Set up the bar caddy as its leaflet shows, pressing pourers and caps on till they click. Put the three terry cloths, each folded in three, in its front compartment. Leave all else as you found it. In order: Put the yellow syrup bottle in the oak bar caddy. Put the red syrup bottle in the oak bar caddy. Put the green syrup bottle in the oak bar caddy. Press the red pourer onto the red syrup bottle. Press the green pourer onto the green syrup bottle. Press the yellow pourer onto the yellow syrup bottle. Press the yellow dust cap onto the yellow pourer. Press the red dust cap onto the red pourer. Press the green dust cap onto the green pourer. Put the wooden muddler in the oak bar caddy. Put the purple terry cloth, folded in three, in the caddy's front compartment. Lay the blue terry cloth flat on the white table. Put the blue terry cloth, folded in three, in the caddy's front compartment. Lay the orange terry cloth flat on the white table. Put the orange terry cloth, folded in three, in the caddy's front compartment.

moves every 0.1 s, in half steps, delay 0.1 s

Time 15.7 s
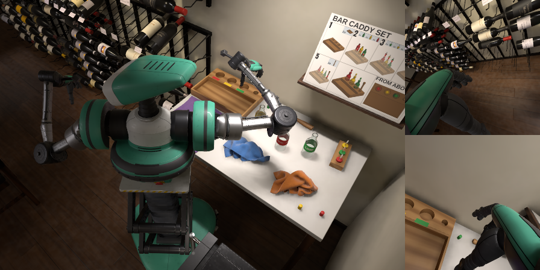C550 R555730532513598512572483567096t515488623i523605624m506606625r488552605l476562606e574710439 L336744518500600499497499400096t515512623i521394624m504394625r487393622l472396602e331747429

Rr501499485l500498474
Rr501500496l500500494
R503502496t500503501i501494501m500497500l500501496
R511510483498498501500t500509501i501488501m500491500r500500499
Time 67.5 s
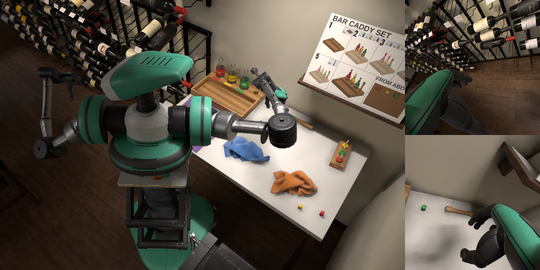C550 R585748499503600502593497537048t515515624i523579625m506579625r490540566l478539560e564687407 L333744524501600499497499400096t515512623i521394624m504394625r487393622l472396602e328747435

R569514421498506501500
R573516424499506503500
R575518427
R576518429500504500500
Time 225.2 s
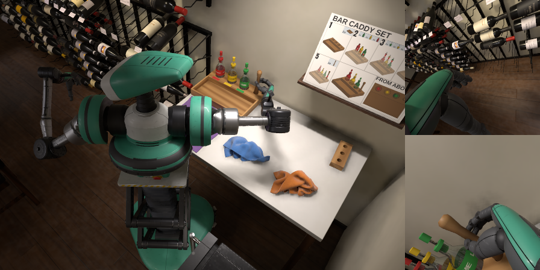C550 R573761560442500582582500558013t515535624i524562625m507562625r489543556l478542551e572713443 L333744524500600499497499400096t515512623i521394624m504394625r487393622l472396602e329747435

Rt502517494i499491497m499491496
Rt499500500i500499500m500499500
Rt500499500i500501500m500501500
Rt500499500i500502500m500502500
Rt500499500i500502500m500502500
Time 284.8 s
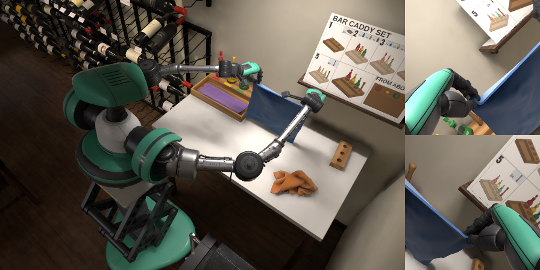C550 R608721468513596524545473585000t513542625i524549625m506552626r490543556l478542551e534705382 L559721509537590521422543454000t511455624i523449625m506444626r490457556l478458551e438695498

R477538474495500503500 L475540477498500505500e487506523
R471534466 L469534471e482504525
R466532461496500502500 L465536467e484510526
R464530458496500505500 L461532464499498503500
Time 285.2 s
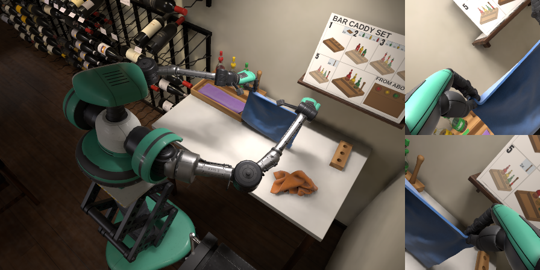C550 R603729462512597521545475586000t513542625i524549625m506552626r490543556l478542551e533707373 L554729503535591520421541454000t511455624i523449625m506444626r490457556l478458551e435697503

R463532459496500505500 L461534464498498505500
R464534460495500503500 L462534466498500505500
R467534463495500503500 L466536468498500505500
R468534465 L466536468
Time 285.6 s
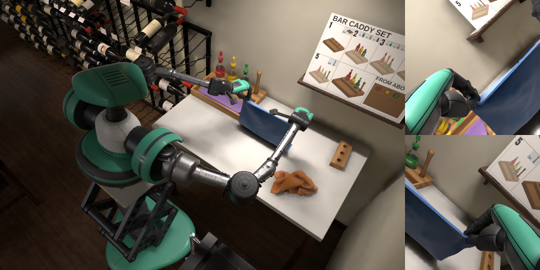C550 R596736454511598518546479586000t513542625i524549625m506552626r490543556l478542551e529707362 L547736495533592519420538453000t511455624i523449625m506444626r490457556l478458551e431699507

R469534466496500502500 L467536472
R469536466496500502500 L467538472499500503500e492532511
R470536468497500504500 L468536474e492534511
R473534469497500504500 L469536475499498503500
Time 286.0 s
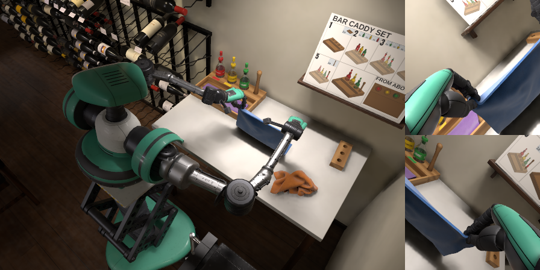C550 R589743448509598516546481587000t513542625i524549625m506552626r490543556l478542551e525705354 L540743489532593519420537453000t511455624i523449625m506444626r490457556l478458551e430703510

R474534471496500502500 L469536475
R474532471496500502500 L471534475499500503500
R474532471496500502500 L473532478
R475528474 L474530480499500503500
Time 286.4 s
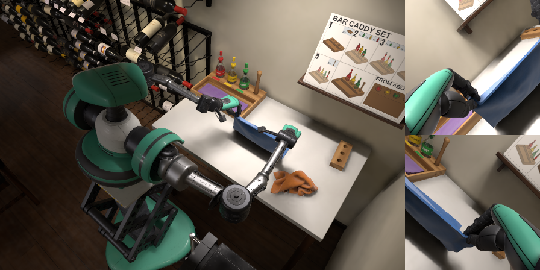C550 R584750442508599514546484587000t513542625i524549625m506552626r490543556l478542551e521704347 L535750483531593518420536453000t511455624i523449625m506444626r490457556l478458551e428707511

R476528476496500502500 L474530480
R479528477 L476528483
R480526479 L478528484e498506501
R481524481498500501500 L479524486499498503500
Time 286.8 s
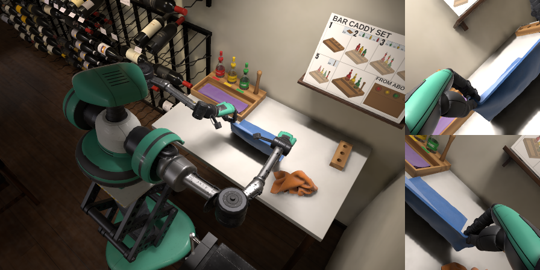C550 R579755438507599513546485587000t514542625i524549625m506552626r490543556l478542551e517701343 L530755479531594517419535453000t511455624i523449625m506444626r490457556l478458551e427711512

R484520481 L482520487
R489512488498500501500 L486514491
L493506499501500502500
L496502502
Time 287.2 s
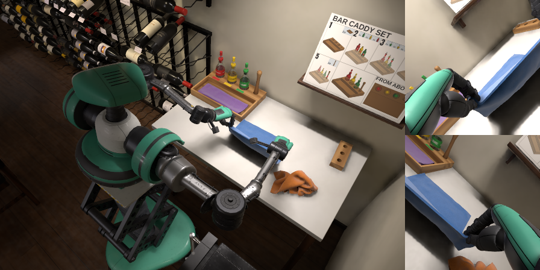C550 R576759435507599512546486588000t513542625i524549625m506552626r490543556l478542551e515700341 L527759476530594517419534452000t511455624i523449625m506444626r490457556l478458551e427712512

hold
hold
R495508494 L492508497
R489514488 L489514492
R485520485 L486520489
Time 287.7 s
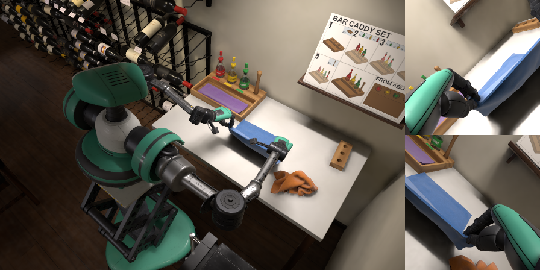C550 R576760435507599512546486588000t513542625i524549625m506552626r490543556l478542551e515700341 L527760475529594517419534452000t511455624i523449625m506444626r490457556l478458551e427712512

R485520483 L484522486
R482524482 L480524483
R479526482 L480526483
R478526480 L479528482
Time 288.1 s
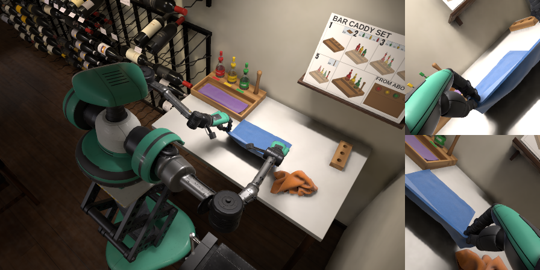C550 R573764432507599512546486588000t513542625i524549625m506552626r490543556l478542551e513698339 L524764472530594517419534452000t511455624i523449625m506444626r490457556l478458551e427714511

R477528478e484496486 L478530480
R477530478e485500488 L478530480e503510496
R476530479 L477530478
R476530479 L477530478
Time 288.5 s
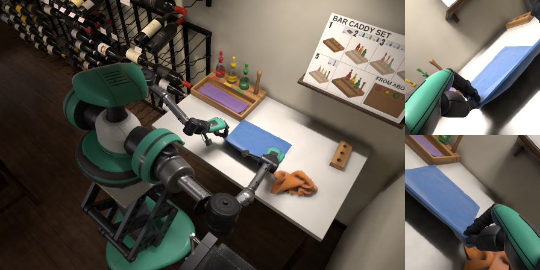C550 R568770428507599512546486588000t513542625i524549625m506552626r490543556l478542551e510698336 L520770468530594517419534452000t511455624i523449625m506444626r490457556l478458551e428717511

R475532477 L477532478e496532493
R476532476 L477532478e492544493
R476532476 L477532478e494540492
R477530478502500499500 L478530480501500502500e491540491
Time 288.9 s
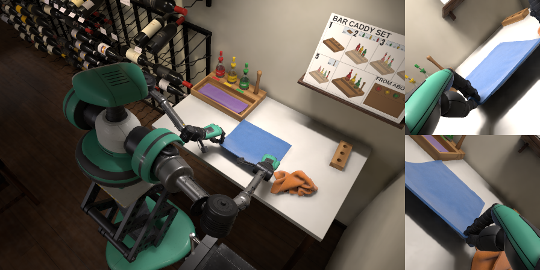C550 R563776423507599512546486588000t513542625i524549625m506552626r490543556l478542551e507696334 L515777463529594517419534452000t511455624i523449625m506444626r490457556l478458551e427723509

R480528479 L479528482e488542490
R480526479 L480526483e491534491
R480526479 L481526481e495526491
R481522481502500499500 L481522481e493530490
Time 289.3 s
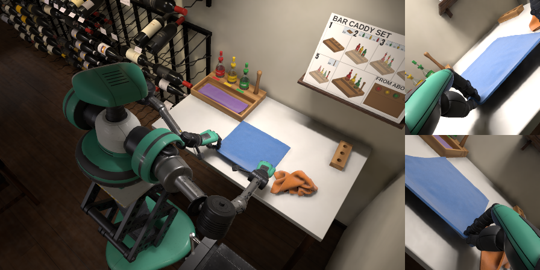C550 R559782419507599513546485588000t513542625i524549625m506552626r490543556l478542551e505695333 L511782459529594517419534452000t511455624i523449625m506444626r490457556l478458551e425731507

R484520481 L482518482e488536490
R484516481502502499500 L484516486e491528491
R485512485 L487514489
R491506491 L492508493
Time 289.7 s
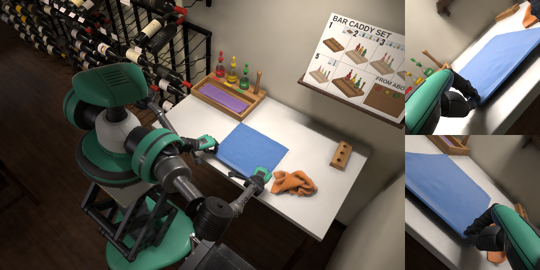C550 R556786415508599515546483587000t513542625i524549625m506552626r490543556l478542551e503694331 L508786455529594517419534452000t511455624i523449625m506444626r490457556l478458551e424738505

hold
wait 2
Rt506537480i494483492m499483489r500499501l500500501 Lt508468482i497514493m499518489l500500501
Rt503514493i499502500m500499496r500498503l500500503 Lt506490494i500498498m500503495r500500503
Rt502485499i501520501m501518499r500497505l501498506 Lt504518501i500484501m501485499r500504506l501502505
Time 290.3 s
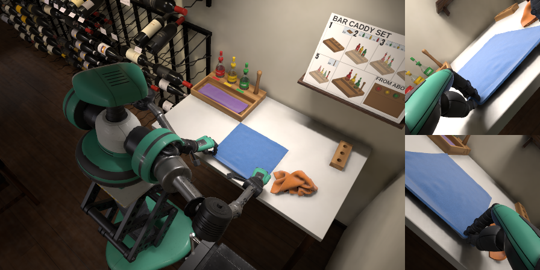C550 R555787414508599515546483587000t513542625i524549625m506552626r490543556l478542551e503694331 L507787455529594517419534452000t511455624i523449625m506444626r490457556l478458551e423738505

Rt501475500i500524500m500519499r500498509l501498507 L500498500t504528501i501480501m501480499r500503508l501502508
Rt501469500i500524498m500524500r500499507 Lt503532501i500475500m500480500
Rt500483500i499514499m500513501l500499503 Lt501517500i500486500m500490500r500500504l500501504
Rt500495500i499505500m500505501 Lt500505500i500494500m500498500
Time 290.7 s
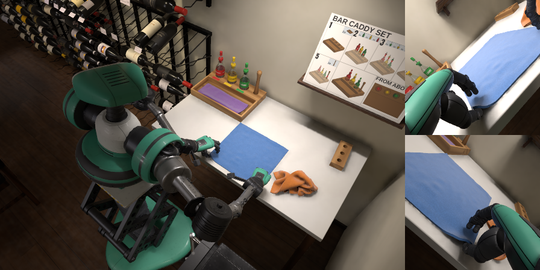C550 R555787414508599515546483587036t515521625i525573626m506573625r490540565l479540558e503694331 L507787455529594517419534452038t515479624i524428625m507424625r490460564l479461558e423738505

hold
Rt500501500m500499500 Li500501500
Lt500499500i500501500
R500498500500498500500
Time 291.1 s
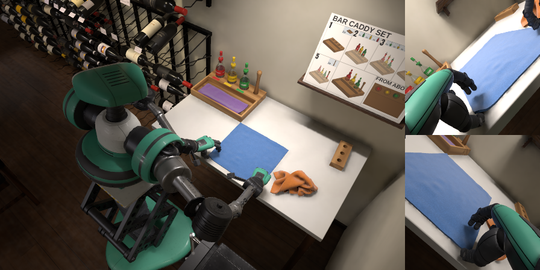C550 R555787414508599515546483587047t515516625i524578626m506578626r490540566l479539559e503694331 L507787455529594517419534452047t515484624i524422625m507422625r490460566l478461560e423738505

L500498500
R499498498
R499498498 L498496501
R499492498 L496492497
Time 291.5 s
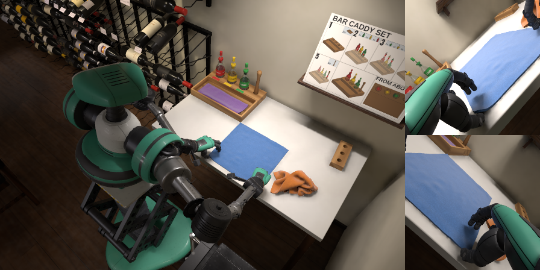C550 R555787414508599515546483587046t515516624i524578626m506578626r490540566l479539559e502695330 L507787455529594517419534452047t515484624i524423625m507422625r490460566l478461560e424738505

R495482496 L495482494
R493474495 L495474494
R495472498499502503500 L496472497497498504500e501502497
R504472507496506505500 L507474505495492507500e502512490
